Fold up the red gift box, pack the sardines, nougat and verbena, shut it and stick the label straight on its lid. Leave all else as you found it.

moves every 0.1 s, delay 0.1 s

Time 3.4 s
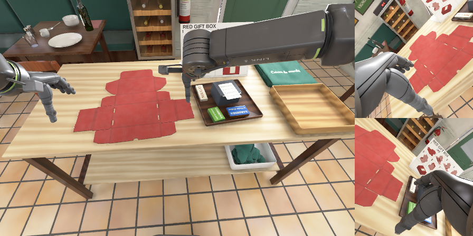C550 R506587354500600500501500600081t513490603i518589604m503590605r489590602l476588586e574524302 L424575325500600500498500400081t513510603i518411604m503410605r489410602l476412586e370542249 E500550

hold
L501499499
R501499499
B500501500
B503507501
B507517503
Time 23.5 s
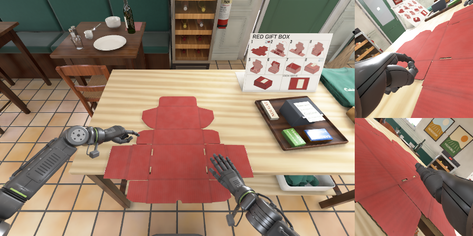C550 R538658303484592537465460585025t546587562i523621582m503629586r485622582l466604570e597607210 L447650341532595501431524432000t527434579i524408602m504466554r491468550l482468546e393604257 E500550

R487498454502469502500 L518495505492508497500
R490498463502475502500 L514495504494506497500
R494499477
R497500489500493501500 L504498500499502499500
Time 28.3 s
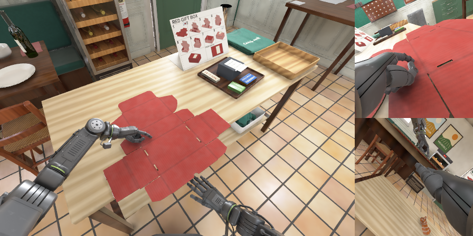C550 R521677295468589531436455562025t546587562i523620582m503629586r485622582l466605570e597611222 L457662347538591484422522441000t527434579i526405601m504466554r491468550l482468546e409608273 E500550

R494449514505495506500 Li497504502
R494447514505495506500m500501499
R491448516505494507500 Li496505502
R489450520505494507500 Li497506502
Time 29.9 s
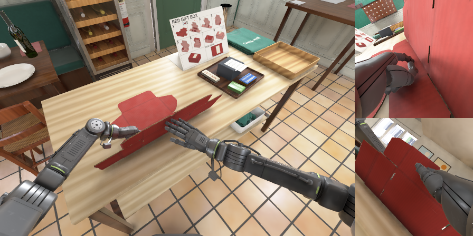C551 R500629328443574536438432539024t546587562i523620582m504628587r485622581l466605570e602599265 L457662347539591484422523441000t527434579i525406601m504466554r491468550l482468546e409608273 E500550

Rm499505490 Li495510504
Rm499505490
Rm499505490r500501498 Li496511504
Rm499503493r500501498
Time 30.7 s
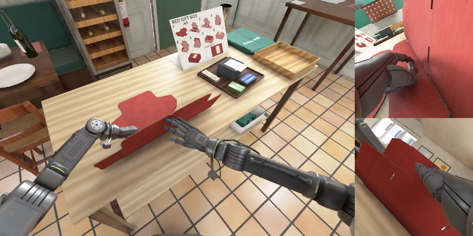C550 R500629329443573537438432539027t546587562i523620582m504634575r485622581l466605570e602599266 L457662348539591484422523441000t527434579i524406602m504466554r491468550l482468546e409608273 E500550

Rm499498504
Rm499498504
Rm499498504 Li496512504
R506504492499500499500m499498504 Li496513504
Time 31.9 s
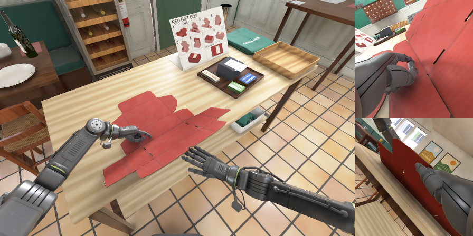C550 R518645307449581529429442540024t546587562i523620582m503628587r485621582l466605570e612595249 L457661348539591484422523441000t527434579i524407602m504466554r491468550l482468546e409608273 E500550

R517471482494496488500m501501499 L499493498
R502460501493498487500 L496483498
R487458519492500486500 L491473496500499501500
R473467532491503485500 L482467492503498500500i499508501
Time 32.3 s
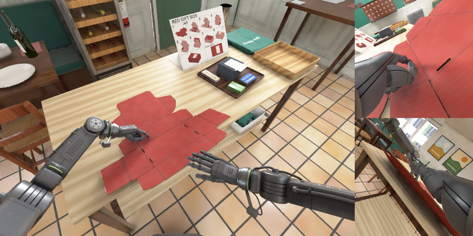C551 R522637302459589522421454541025t546587562i523620582m504629586r485621582l466605570e619581251 L456658347537591484422521441000t527434579i520418605m504466554r491468550l482468546e407608272 E500550

R461480538491506485500 L471465487505496499500i503495499
R453493542491509486500 L461467483507495499500i504491498
R448501544492511487500 L454469481508494498500
R446506545493512488500 L450471480509493498500i502492497
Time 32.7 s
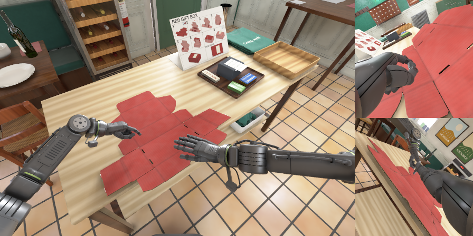C551 R511632314475596514418472551025t546587562i523620582m504629586r485621582l466605570e612575273 L447648344538592491425525439000t527434579i523414604m504466554r491468550l482468546e398605265 E500550

R446509543494513489500 L449473480509493498500
R451517534495513491500 L447479483510493498500e473483465
R460529521497514494500 L446489487510493497500
R471542507500513498500 L444501493510492496500
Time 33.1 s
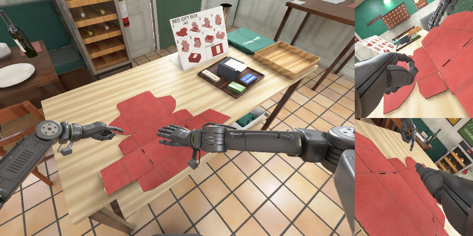C551 R494637328490599508425487564025t546587562i523620582m504629586r485621582l466605570e589583293 L429640338541591505431535436000t527434579i524408602m504466554r491468550l482468546e386598250 E500550

R480553495503513502500 L444512497509491495500
R486557489505511504500 L450520501508492495500
R490556487506509506500e484547470 L459527503507493496500
R493550490507507507500e487540469 L472531505505495497500
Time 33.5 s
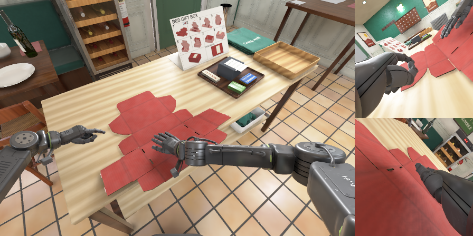C551 R489652327490599511433485572025t546587562i523620582m504629586r485621582l466605570e582594290 L414643339545588516439544434000t527434579i524408602m504466554r491468550l482468546e387600246 E500550

R495543493509504508500e490535469 L484535506
R496538496509502508500 L494538507
R497535497510501508500 L500540507
R498529497508501507500i500501499 L502533506
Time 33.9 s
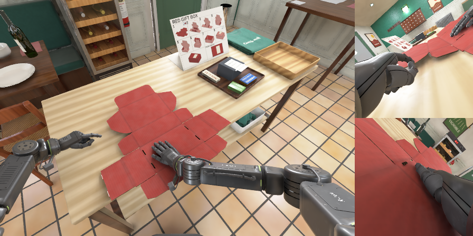C551 R486666326483596521438473573025t546587562i523621582m504629585r485621582l466605570e578606281 L408655341547586521442547434000t527434579i524408602m504466554r491468550l482468546e392605251 E500550

R500519497 L503521504
Ri500499500
Rt501500500m501497504r500498503
Rm501496505r501497504l500499501
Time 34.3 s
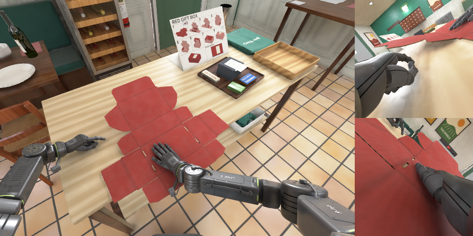C550 R485670326477593528440464572028t546588562i522624577m503633581r485625578l466605570e576612274 L408662343546586521442547434000t527434579i524408602m504466554r491468550l482468546e397607257 E500550

Ri501497503r501496505
Ri501497504m501495506r501495507
Rt501499501i502496504m501494507r501495506
Ri502496504m502494508r501494507l501498502 L507500506
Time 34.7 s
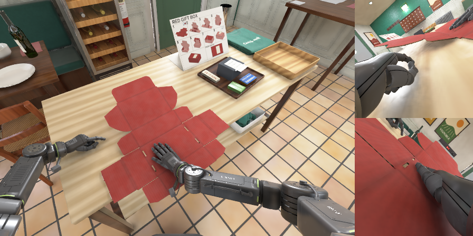C550 R485670326477593528441463572028t546588562i522623578m503632581r485625578l466605570e576613273 L408662343546586521442547434000t527434579i524408602m504466554r491468550l482468546e397607257 E500550

Ri502495504m502493508r501493507 L521501519
Rt501499501i502495505m502492509r501493507l501497503 L533502529
Ri502495504m502493508r501493508 L539502534501501499500
Rm502491510r501495506 L535498529501502498500
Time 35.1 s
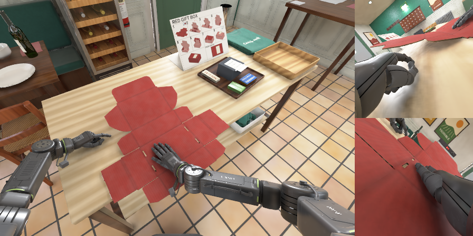C550 R485670326477593529441463571027t547587562i523623578m503632582r485624579l467603571e576613273 L415663349546586520442547434000t527434579i524408602m504466554r491468550l482468546e400608261 E500550

Rr501493508l500497503 L526493518501504495500
Ri501494505m502490510 L517488507501506493500
Rm501489511 L513486501501507491500
Ri500494506r501492509 L512484497501509490500
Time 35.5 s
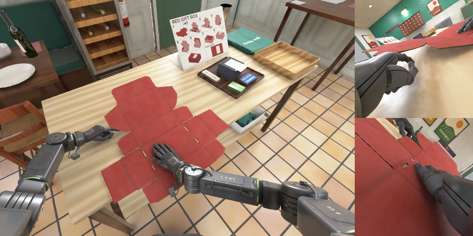C551 R485670326477593529441463571026t547587563i523621578m504631583r485623580l467603572e576613273 L423661354552583519442551437000t527434579i524408602m504466554r491468550l482468546e405608268 E500550

R502508497i500494506m502490510 L513483495500510490500
Ri500494507m502490510 L516482493499512492500e500493511
Rm502490510r502492509l501498503 L519482492498513494500i500500501e497492509
Ri500494507m502490511r502492508 L524483492496514497500e494491507
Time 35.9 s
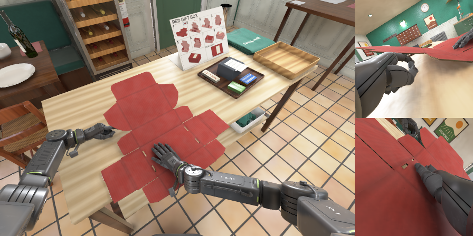C550 R485670326477593529441463571026t547587563i523621579m503630584r485623581l467602572e576613273 L428656353562577512440557443000t527434579i524408602m504466554r491468550l482468546e406607272 E500550

Ri500494507m502489511 L530485493495514500500i501500500e493491506
Rt500500499r502493507l500499501 L535487495494513504500i501499499
Ri500494507m502488512r502492508 L539488497495512507500i501499499
Ri500493508l500500501 L541489497496510510500
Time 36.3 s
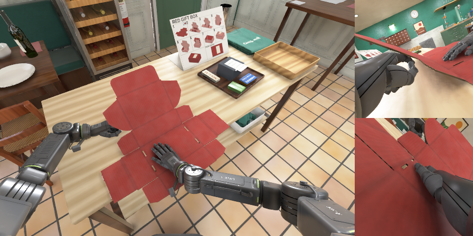C550 R485669326476593530441462571026t547587563i523621580m503630584r485622581l467602573e577613273 L438651350562578499432554450000t527434579i524408602m504466554r491468550l482468546e404604274 E500550

Rl500501500 L542489494499508513500
Rr502492508 L539491489503506515500
Rt499501500 L534493482508504516500
Rm502488512 L529496475512502516500
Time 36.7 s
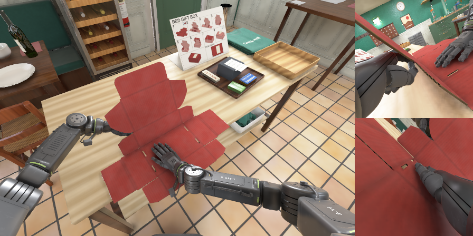C551 R485669326476593530441462571026t547587562i523621581m503630585r485622581l467603573e576613273 L450648348550586493421542456000t527434579i523409602m504466554r491468550l482468546e403604273 E500550

Rt500501500i499493508r502492508l500501499 L526500470513499515500i503498500
Rm503487512 L524505468513498514500
L521509471512497512500
Rt501499500i500494507l500501498 L516512477509497509500i504498499
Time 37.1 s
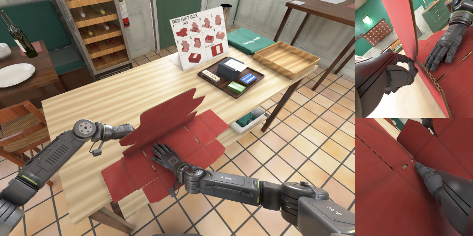C550 R485669326476592530441462571025t547588562i523621581m503629585r485622582l467603572e577613273 L457649340534594506415534460000t527434579i523407602m504466554r491468550l482468546e396604264 E500550

Rt500500501r502492508 L511513484i504499499
L507512490
Ri499493507m503487513l500501499 Li504499499
Ri499494506 Li504500500
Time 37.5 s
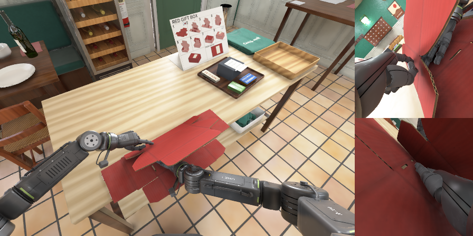C550 R485669326476592530441462571025t547587563i523621582m504629585r485622582l467603573e577613273 L460652335529595513414532460000t527434579i523405601m504466554r491468550l482468546e394604258 E500550

Ri499494507 Li505502500
Ri500495506m503488512l499501498 Li505504501
Rm503488511 L502503499
Ri499494506 L501502500i505505501
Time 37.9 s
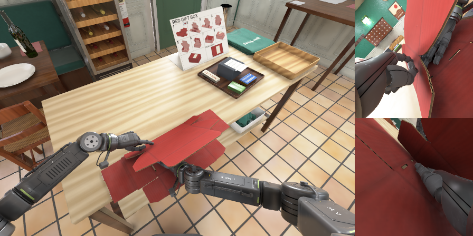C550 R485669326476592530441462571026t547587563i523621581m504630585r485622582l466603572e577613273 L460652335530595513415533460000t527434579i523405601m504466554r491468550l482468546e394605258 E500550

Rl500501499 L496494506497503499500
Rm503487512 L490487514494504495500
Ri500495505m503486512l500501499 L482485525491505492500i505504501
Ri499494506l500501498 L476489532490504489500
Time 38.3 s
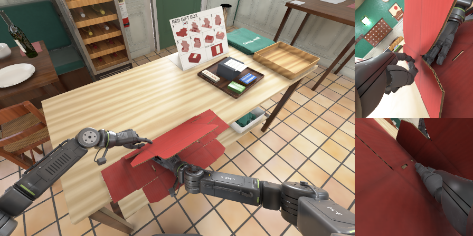C550 R485669326476592530441462571026t547587563i523621581m504629585r485622582l466604572e576613273 L459650337533594509415534460000t527434579i527408601m504466554r491468550l482468546e394604259 E500550

Ri499493506 L472498533491500489500i502502501
Rm502486513 L470506526493496490500i499502501
Rm502485513l500501499 L462508508496493494500i497500501
Ri499493507 L453507489499491498500i496499500
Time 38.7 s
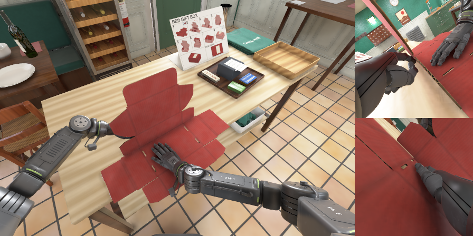C551 R485669326476592530441462571025t547587563i523620581m504629585r485622582l467603572e576613273 L450650347544590500419540457000t527434579i528410602m504466554r491468550l482468546e399604268 E500550

Rm502485514l500501499 L445505473502491502500i497499500
Rm502484514l500501498 L441503465503491504500i498499500
R502509496496499497500 L443502461503491505500
R502507496m503485514 L450502458503491506500
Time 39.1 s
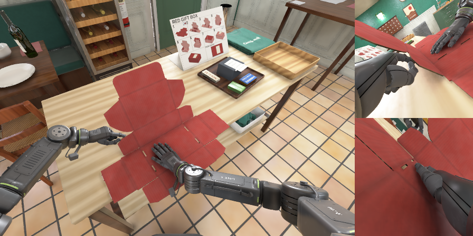C550 R485669326476592530441462571025t547587563i522620581m503629585r485622582l467604572e577613273 L433651340543590506423539449000t527434579i524408602m504466554r491468550l482468546e393603259 E500550

R502502495496498497500i499493507l500501499 L468500453502490509500e468472446
R503497493497497497500 L488498448501490511500e468463446
R510493488497495498500i500493507l500501499 L510496448500490512500e469456456
R518493481498495499500l499501498 L526496453499492511500e473454473
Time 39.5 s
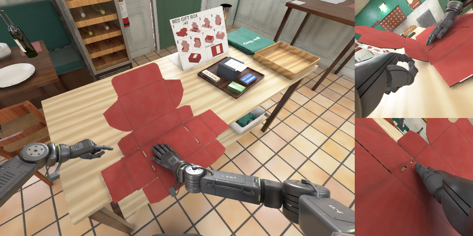C551 R485668325476593529439463570022t547587563i521617585m504626589r486618586l467604571e578612274 L422652325532594512426533441000t527434579i524408602m504466554r491468550l482468546e382595241 E500550

R533496472500495501500i500497503m502490508r501495504 L537497465498493509500e480461494
R546500465502497502500m501493506r500499501 L542499478497495507500e489476508
R555503460503497503500i500505496m500495503r499506495l500501499 L544500488497495505500e499496512
R557504458503497504500i501506494m499497502r498507493l500501499 L545500496497496505500e509518508
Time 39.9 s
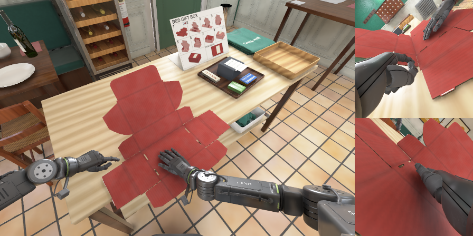C551 R495666317474592528436461567017t547587563i522613588m506620595r487614590l466603572e587610269 L432651314520597512428523435000t527434579i524408602m504466554r491468550l482468546e374581236 E500550

R555505458503497504500i501506494m499499501r499506494 L547501505498496504500
R552505460503497503500m498501499r499503496l500501498 L549502514498496504500
R548505462502497502500i500502498m498503498e531486449 L551503524498496503500
R544505465502496502500m498502498e526486450 L554504532
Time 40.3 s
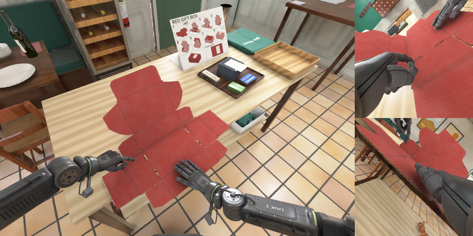C550 R513667303469590531436456563021t547587563i523620582m504621594r485621582l467603572e604605248 L449653317515598509430517431000t527434579i524408602m504466554r491468550l482468546e382596240 E500550

R540504467502496502500m499505495l500501499e519487448 L556504538499497502500
R537505469501496501500m500506494l500501499e512490444 L557505540499498502500
R533509472501497500500m500506494e510488461 L552505536499498502500
R529514475501497500500m500504496l500501498 L545507531
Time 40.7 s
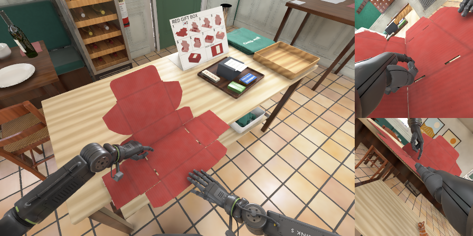C551 R523668294465588532435453560024t547587563i523621581m504626588r485622582l467604571e608602235 L465654327513599508431515429000t527434579i524408602m504466554r491468550l482468546e395608248 E500550

R520520483502498501500 L535510525
R509530494502498502500 L524517517
R496531508502499503500l500501499 L513520509501499500500
R484521522501499502500l500501499 L505518503
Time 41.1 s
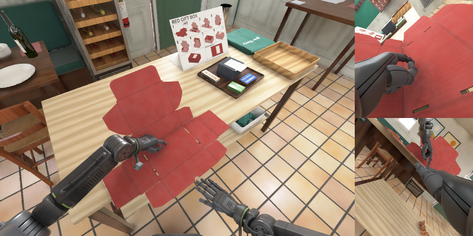C551 R529675290464587533435451558025t547587563i523621581m504629586r485622582l467603572e610599234 L476658335512599507432514428000t527434579i524408602m504466554r491468550l482468546e407615257 E500550

R479508526 L501513500
R484500521l499501498
hold
L500508500498500502500i500504501
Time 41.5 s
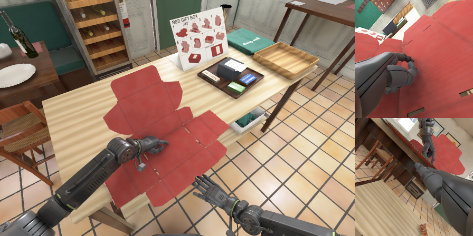C550 R524679298462586533435450557025t547587563i523621581m504629586r485622582l467604571e605605241 L477661336514599510433517428000t527434579i524405601m504466554r491468550l482468546e410617258 E500550

Rl500501499 Li500505502
Rl500501499 Li500505502
Li499507503
Rl500501498
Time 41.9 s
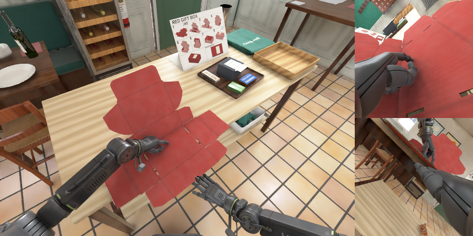C550 R524679298462587533435450557025t547587563i523621581m504629586r485622582l466604571e605605242 L477661336515598510433517428000t527434579i525404600m504466554r491468550l482468546e410617257 E500550

Li499508503
R501501501 Li499506503
Rl500501499 Li499507503
Rl500501499
L500507499i499508503
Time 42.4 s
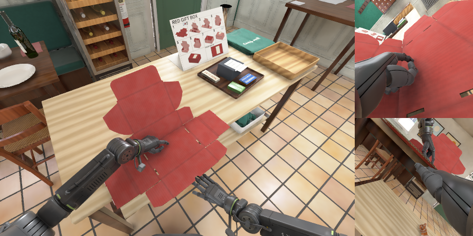C550 R524679298462587533435450557025t547587563i523621581m504629586r485622582l467603572e605605242 L477661336515598510433517428000t527434579i525404600m504466554r491468550l482468546e410617257 E500550

Rl500501498 Li499509504
hold
R500499500 Li499510504
R499488501l500501499 Li499510504
R498475503l499501499e505498480
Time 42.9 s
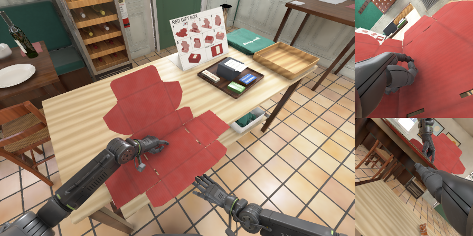C550 R524679298462587533435450557025t547587563i523621581m504629586r485622582l467603572e605605242 L477660336515598510433518428000t527434579i524405601m504466554r491468550l482468546e410617257 E500550

R495464506e499503465 Li499512504
R491460510l499501498e483515447
R488460514500499500500l500501499e464526440
R488463519499500498500e454531449
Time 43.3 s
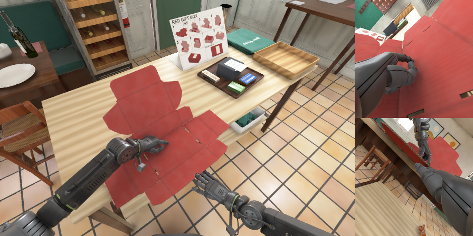C550 R522670300462587533435450557024t547587563i523621581m503627588r485621583l466604571e604606233 L477660337515598511433518428000t527434579i524406601m504466554r491468550l482468546e409617257 E500550

R487469525497500496500m500502498e449532469 Li500512504
R485475531495501494500e449531491 Li500515505
R481482535493501491500m500505494e449530510 Li501517505
R479488537491502488500m500506493r500504496e451528525 Li501521507
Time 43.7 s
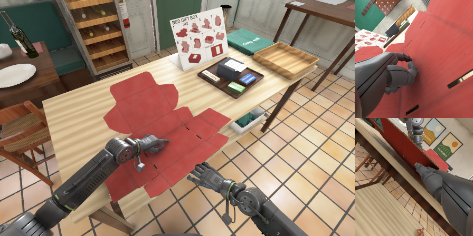C550 R518659307465589530432454557023t547587563i522620582m504625590r485619585l466604570e589616221 L477659337517598512433520428000t527434579i522400598m504466554r491468550l482468546e409617258 E500550

R480494535490501487500m499507492e455524533 Li501522507
R482498532490501487500m499507491r499505494e457519533
R488503524492501491500m498507491r499504496e465513524 Lt501503504i502524508
R492506515m498506491r499504495e474508512 Li502525508
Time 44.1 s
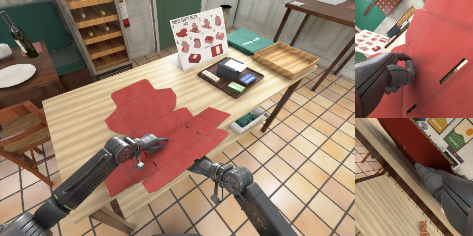C550 R512658317479596519427472563024t547587563i523620581m505626589r486621583l466604570e572625231 L477658338518598512434521428000t527431576i522399598m504466554r491468550l482468546e409616257 E500550

R496505509m498506492r499503496e484505505 Lt501505505i502527508
Rr499501499 Lt501505506i502528508
R498499505m498505493r500498502 Lt502506506i502529508
R498498505500500500500m497505493 Lt502506507i502530508
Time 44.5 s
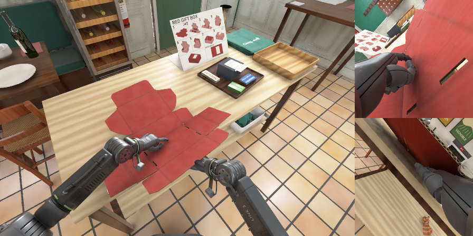C550 R511660318482597516427476564024t547587563i523620581m505628587r485624579l466604570e569626232 L477658338518598513434521428000t527432576i522399598m504466554r491468550l482468546e409616257 E500550

Lt502507507i502531508
Rm497507491 Li502532508
R501494500502500502500 Lt501507507i502533508
R506487492505500506500 Li501534507
R513484482508500510500m498506493 Lt501507507i501535507
